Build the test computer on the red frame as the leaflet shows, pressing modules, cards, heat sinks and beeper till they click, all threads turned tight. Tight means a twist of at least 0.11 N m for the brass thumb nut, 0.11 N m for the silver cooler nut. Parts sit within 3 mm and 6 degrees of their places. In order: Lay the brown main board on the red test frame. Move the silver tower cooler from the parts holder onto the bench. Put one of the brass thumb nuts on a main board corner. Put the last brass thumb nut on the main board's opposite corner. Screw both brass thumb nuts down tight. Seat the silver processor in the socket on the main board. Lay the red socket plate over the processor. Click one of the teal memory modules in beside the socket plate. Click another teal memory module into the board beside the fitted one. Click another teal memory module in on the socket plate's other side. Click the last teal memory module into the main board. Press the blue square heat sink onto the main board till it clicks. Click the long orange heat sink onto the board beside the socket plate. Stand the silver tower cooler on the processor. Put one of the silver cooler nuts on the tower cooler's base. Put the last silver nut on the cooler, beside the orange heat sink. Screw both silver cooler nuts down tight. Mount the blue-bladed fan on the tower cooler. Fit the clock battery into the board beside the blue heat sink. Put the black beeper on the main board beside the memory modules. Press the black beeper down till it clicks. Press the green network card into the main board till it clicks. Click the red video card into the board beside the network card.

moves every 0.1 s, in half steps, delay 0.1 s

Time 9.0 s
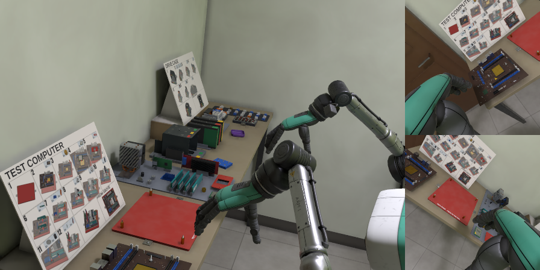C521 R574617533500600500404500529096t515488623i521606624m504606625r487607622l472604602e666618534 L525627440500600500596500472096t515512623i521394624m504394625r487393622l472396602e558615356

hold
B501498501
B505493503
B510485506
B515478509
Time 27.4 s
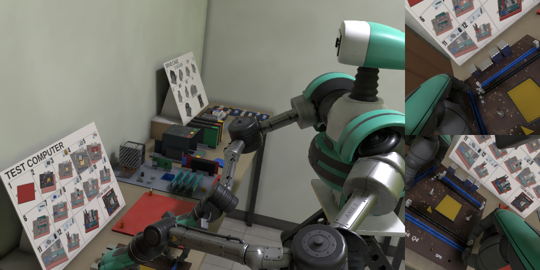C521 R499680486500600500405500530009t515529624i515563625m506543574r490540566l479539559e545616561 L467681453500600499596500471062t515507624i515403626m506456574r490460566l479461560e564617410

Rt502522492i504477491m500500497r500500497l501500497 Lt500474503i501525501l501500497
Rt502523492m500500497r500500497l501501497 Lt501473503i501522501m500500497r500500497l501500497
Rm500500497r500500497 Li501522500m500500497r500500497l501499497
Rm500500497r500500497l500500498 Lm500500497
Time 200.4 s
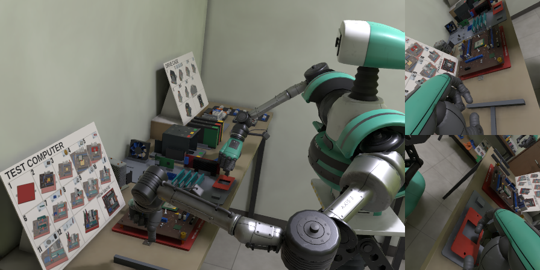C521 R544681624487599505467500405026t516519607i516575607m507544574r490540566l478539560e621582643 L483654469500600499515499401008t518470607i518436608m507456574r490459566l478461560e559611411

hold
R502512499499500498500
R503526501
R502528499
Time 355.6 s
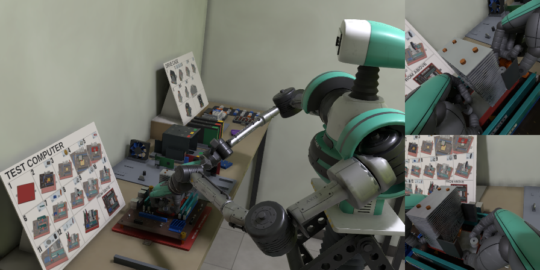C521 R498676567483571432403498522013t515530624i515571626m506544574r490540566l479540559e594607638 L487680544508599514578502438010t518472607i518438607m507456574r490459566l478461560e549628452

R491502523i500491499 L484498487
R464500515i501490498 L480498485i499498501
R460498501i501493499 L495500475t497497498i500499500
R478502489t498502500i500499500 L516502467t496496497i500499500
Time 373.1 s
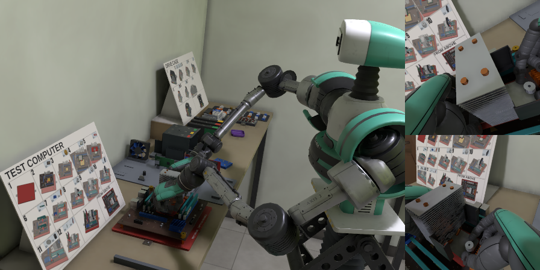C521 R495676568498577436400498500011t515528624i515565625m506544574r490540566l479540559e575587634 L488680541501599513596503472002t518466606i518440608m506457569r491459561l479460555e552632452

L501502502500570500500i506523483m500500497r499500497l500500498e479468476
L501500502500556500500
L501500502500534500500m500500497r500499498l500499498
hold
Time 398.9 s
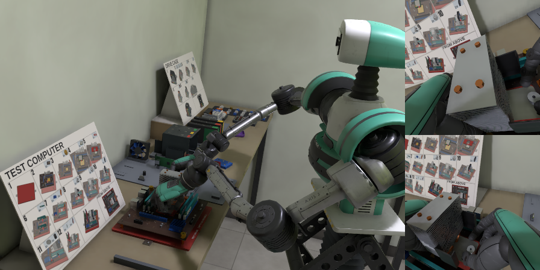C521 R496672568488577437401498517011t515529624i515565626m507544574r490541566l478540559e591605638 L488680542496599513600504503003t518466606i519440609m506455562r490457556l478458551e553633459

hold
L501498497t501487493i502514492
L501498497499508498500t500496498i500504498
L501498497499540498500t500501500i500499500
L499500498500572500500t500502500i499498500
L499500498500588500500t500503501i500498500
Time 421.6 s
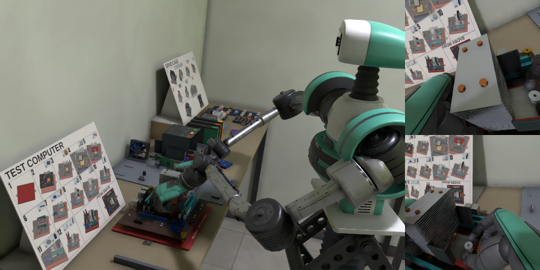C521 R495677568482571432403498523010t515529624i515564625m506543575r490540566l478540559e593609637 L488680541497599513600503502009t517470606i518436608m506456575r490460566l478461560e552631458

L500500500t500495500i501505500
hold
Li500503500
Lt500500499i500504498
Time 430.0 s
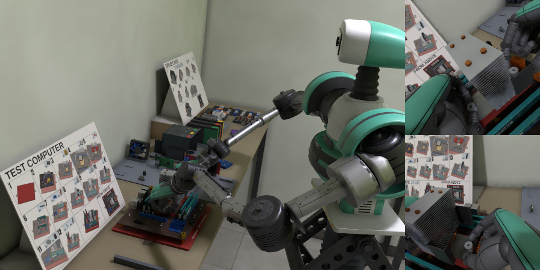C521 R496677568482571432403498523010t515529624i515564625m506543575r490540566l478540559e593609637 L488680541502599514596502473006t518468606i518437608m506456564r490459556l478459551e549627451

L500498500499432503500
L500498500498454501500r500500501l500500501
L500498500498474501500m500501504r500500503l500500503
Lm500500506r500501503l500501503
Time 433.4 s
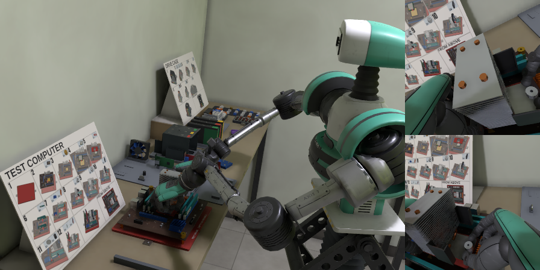C521 R496677568482571432403498523010t515529624i515564625m506543575r490540566l478540559e593609637 L488680541497599514600503500007t519469607i518437609m507457564r491459557l478459552e551630457

Lm500500506r499501505
L502500499500500500500i500500499m500500506l500501505
Lt499498499i500503499m500500505r499499506l500500505
L500500500t499495500i500506500
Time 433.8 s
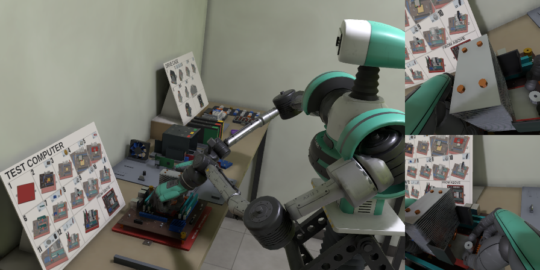C521 R496677568482571432403498523010t515529624i515564625m506543575r490540566l478540559e593609637 L488680541497599513600503502006t518468607i518437608m507457572r490460563l479461558e551630458

hold
Lt500498499i500503499
Lt502489493i503511492m500500498r500500498l500500498
Lt503481487i504518486m500500497r500500497l501500497
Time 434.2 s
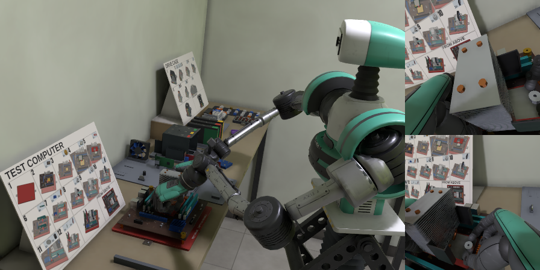C521 R496677568482571432403498523010t515529624i515564625m506543575r490540566l478540559e593609637 L488680541497599513600503502003t517466606i518440608m507457574r490460566l478461559e551630458

L500500500500504500500t503478486i504521485m500500497
L500498500500530500500m500500497r500500497l501499497e493488476
L498498501500562500500t503477485i504522485m500500497r500500497
L499500503500578500500m500500497l500500498
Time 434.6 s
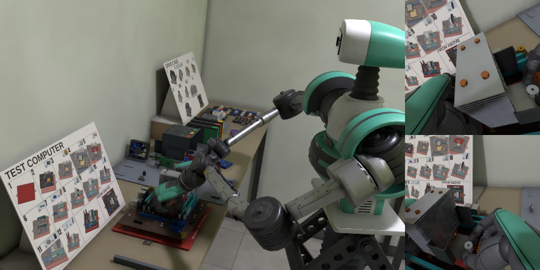C521 R495676568482571432403498523010t515529624i515564625m506543575r490540566l478540559e593609637 L488680541500599513598503479002t519466606i519440608m507457569r490460561l479460555e550628453

L501500502500580500500m500500497r500499497l500500498
L501500502500572500500
L501500502500558500500m500500497r500499497l500499498e483472490
L502498503502534499500
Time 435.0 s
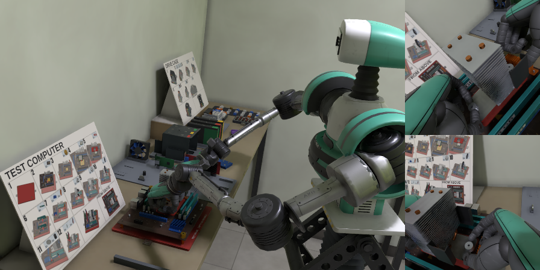C521 R495677568482571432403498523010t515529624i515564625m506543575r490540566l478540559e593609637 L487680541507599511574502433002t520465606i518440608m507457566r490459559l479460553e546622448

hold
Li505522484m500499498r500499498l500499498
hold
L501498502
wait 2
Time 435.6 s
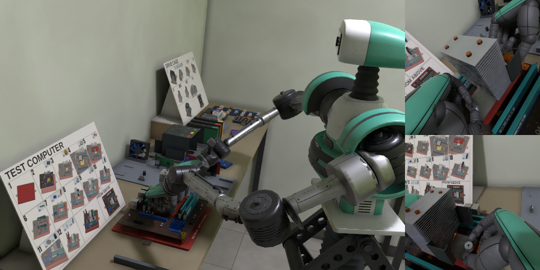C521 R495677568482571432403498523010t515529624i515564625m506543575r490540566l478540559e593609637 L487680541508599511571502430003t520465607i518440608m507456563r490458556l478459551e546621448

hold
L500500500
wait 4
L503500501500496500500t499488493i502513493r500499500
L504500502500488500500t500499500i500501500r500500499
L506500501497460499500t500501500i500499500r500501500
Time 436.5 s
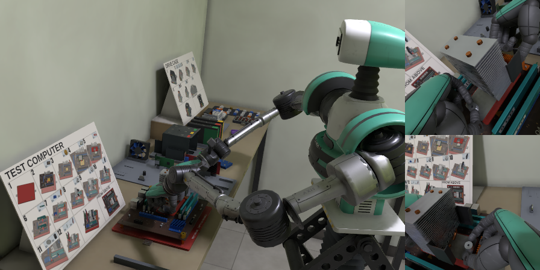C521 R495677568482571432403498523010t515529624i515564625m506543575r490540566l478540559e593609637 L487680541507599512574503433003t520466607i518440608m507456563r490458556l478459551e546622448

L506500501498430501500t501502500i500498500r500501500
L503500501501416502500t501503500i500498499
L502500499501416502500r500499500
L502498499498434501500t500501500
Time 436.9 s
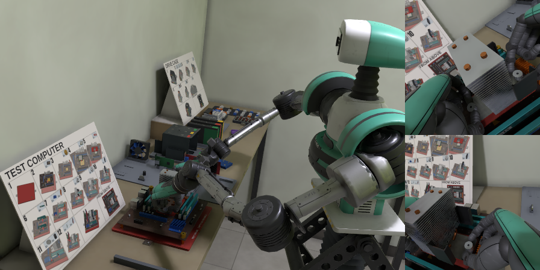C521 R496677568482571432403498523010t515529624i515564625m506543575r490540566l478540559e593609637 L488680541501599514597503474007t521468607i518437608m507456563r490459556l478459551e550628453

L500498500498456501500t499500500m500500502r500500502l500501501
L500500500498478501500
Lt498500500m500501505r500500503l501502503
Lm500500506r500501503l501501505
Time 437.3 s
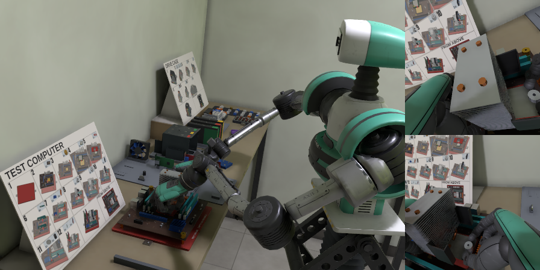C521 R495677568482571432403498523010t515529624i515564625m506543575r490540566l478540559e593609637 L488680542497599513600503502007t520469607i518437608m507456565r490459558l478460552e550630458

L499500498500500500500t498500500m500500506r500503504l501501504
Lt498497500i500503500m499500506r500501507l500500506
Lt499495499i500505500
hold
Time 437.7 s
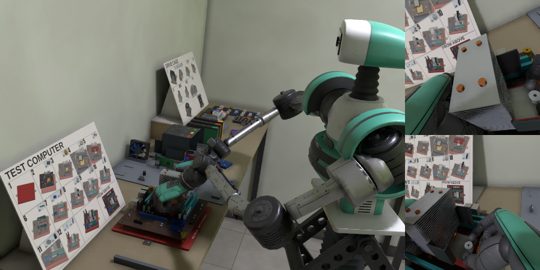C521 R496677568482571432403498523010t515529624i515564625m506543575r490540566l478540559e593609637 L488680541497599513600503502004t517467607i518439608m506457573r490460565l478461559e550630458

Lt501498498i501503498
Lt502489493i503511493m500500498r500500498l501500498
Lt502480488i504519487m500500497r500500497
L500498500500506500500t503478486i504520486l501500497
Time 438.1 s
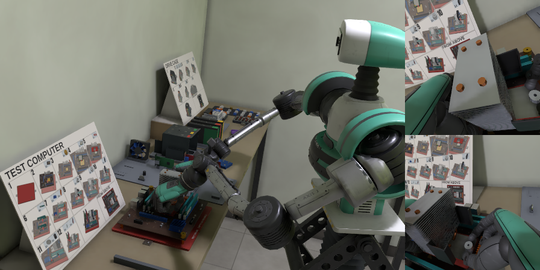C521 R496677568482571432403498523010t515529624i515564625m506543575r490540566l478540559e593609637 L488680541497599513600503501003t518466606i519440607m506457571r491460564l479461558e551630457

L498498501500534500500t502477486i503521486m500500497r500500497l501500497e491486472
L498498501500564500500i504522485m500500497r500500497
L497498499502578499500m500500497l500500498
L498500501502580499500t502477485m500500497r499500497l500500498
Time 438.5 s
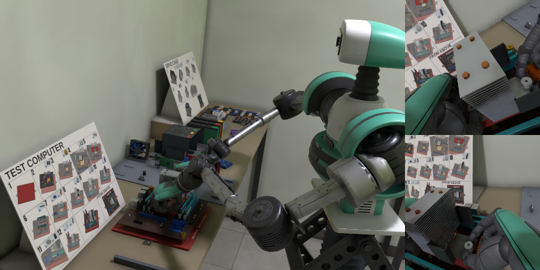C521 R495677568482571432403498523010t515529624i515564625m506543575r490540566l478540559e593609637 L488680541504599513590502457002t520465607i518440608m506457568r491460561l479461555e548626450

L499500503500570500500
L501498502500554500500m500500497r500499497l500499498
L501498502500532500500e491482497
hold
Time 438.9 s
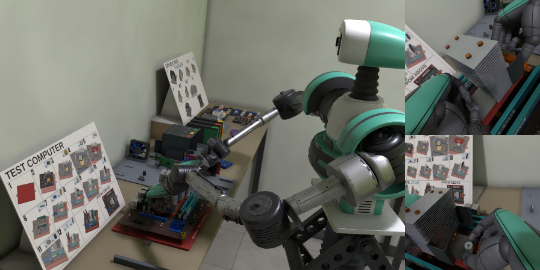C521 R495677568482571432403498523010t515529624i515564625m506543575r490540566l478540559e593609637 L487680541508599511571502430002t520465607i518440608m506457565r491459558l479460553e546621448

Lm500499498r499499499l500499498
hold
Lt500482489i504518489r500499499l500500499
L503498501500496500500t500494497i501507497m500501501r501500500l500500501
L503500501500488500500t500501500i500499500
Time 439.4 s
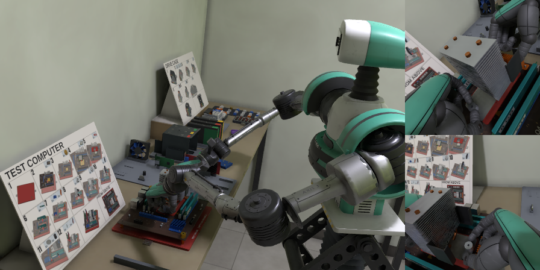C521 R495677568482571432403498523010t515529624i515564625m506543575r490540566l478540559e593609637 L487680541508599511571502430002t520465607i518440608m506456563r490458557l478459551e546621448

L504500499500460500500t500502500r500501501l500500501
L504500499500430500500t500502500i500498500
L503500501500414500500t500502500
L500500500501416502500
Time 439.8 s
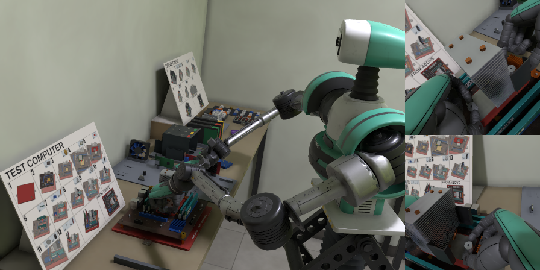C521 R496677568482571432403498523010t515529624i515564625m506543575r490540566l478540559e593609637 L488680541504599513591502459005t520467607i518437608m506457564r490459558l478459552e548626451

L500498500499434503500
L500498500498456501500m500500501r500500501l501501501
L499498498498478501500t499500500m500500504r500500502l500500502
L499500498498492501500m500500505r500500504l500500502
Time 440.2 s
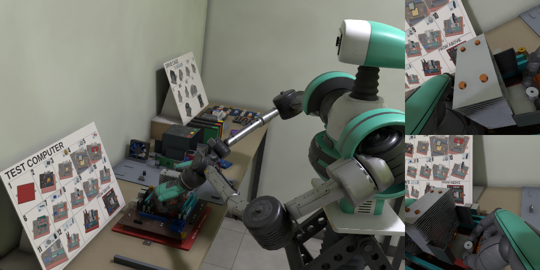C521 R496677568482571432403498523010t515529624i515564625m506543575r490540566l478540559e593609637 L488680541497599514600503500006t520469607i518438608m506457565r490459558l478460553e550629457

Lt499500500m500500506r500500504l500500502
hold
Lt498497499i500503499m500499505r500500505l501502505
Lt499495499i501506499
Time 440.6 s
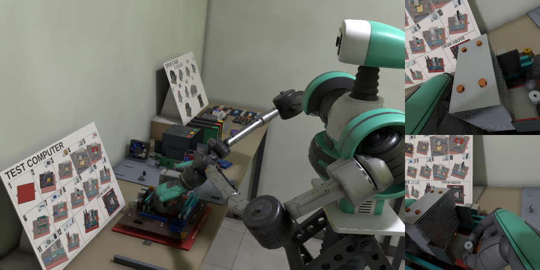C521 R496677568482571432403498523010t515529624i515564625m506543575r490540566l478540559e593609637 L488680541497599513600503502006t519469607i518438608m506457571r491459563l478460555e550629458

hold
Lt500497498i500503498
Lt501488493i502511493m500500498r499500497l500499498
Lt503479487i504518487m500500497l501500497
L500498500500506500500t503477486i505520486m500500497r500500497l501500497
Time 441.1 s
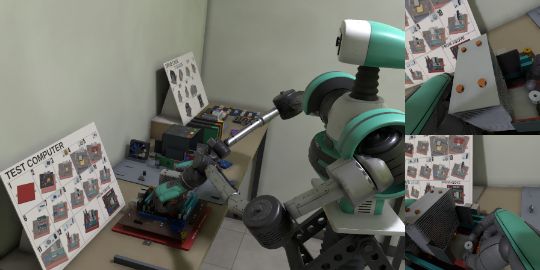C521 R496677568482571432403498523010t515529624i515564625m506543575r490540566l478540559e593609637 L488680541497599513600503502003t518466606i518440608m506456572r490460564l479461558e550629458

L500498500500534500500t503477485i505522485m500500497r500500497l501500497e492486471
L499498498500564500500m500500497
L500498500500578500500m500500497r500500497l500500498
L499500503502580499500m500500497r500500497l500500498
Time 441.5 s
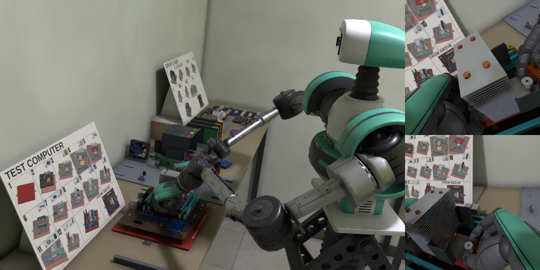C521 R495677568482571432403498523010t515529624i515564625m506543575r490540566l478540559e593609637 L488680541502599513593503464002t520466607i518440608m506456569r490460561l479461555e548626450

L501500502502570499500
L501498502500556500500t500477484m500500497r500499497l500499498e484472491
L501498502500532500500
Lm500500497
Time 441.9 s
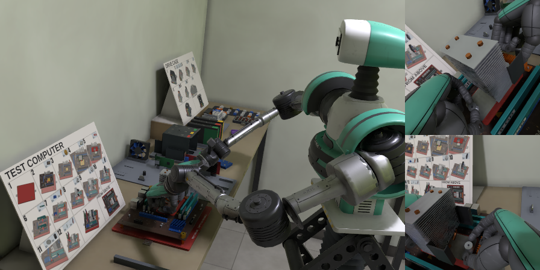C521 R495677568482571432403498523010t515529624i515564625m506543575r490540566l478540559e593609637 L487680541507599511572502430002t520466607i518440608m506456565r490459558l479460552e545620448

hold
Li505522484m500499498r500499499l500499499
R500498500503498501500t500501500i500499500
R499498498504488499500t500504499i500497499m500500499
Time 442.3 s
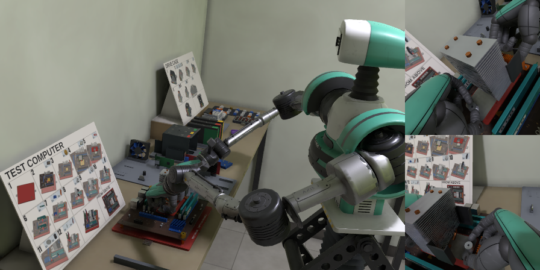C521 R495677568483571432403498522010t515529624i515564625m506543575r490540566l478540559e593609637 L487680541508599511571502430003t520465607i518440608m506455563r490458557l478459551e545621448

R499500496509478499500t500501500i500500501e467466501 Lr499499499l500499500
R497498499510476500500t500504499i500497499
R499498498509478499500t500498501i500502501e462456497
R497498502509482499500t500498501i500501500m500500501
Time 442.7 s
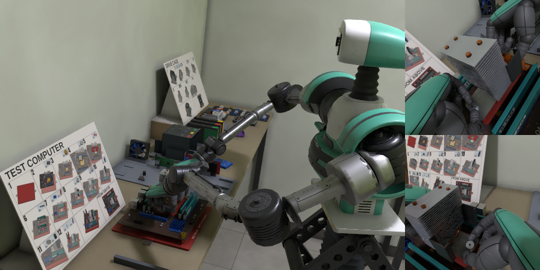C521 R495677568494575435400498506006t515531624i516562625m506543574r490540566l478540559e585600637 L487680541508599511571502430003t520465607i518440608m506455563r490458556l478458551e545620448

R500498500506486501500e483486497
hold
R500498500
Rt499500500
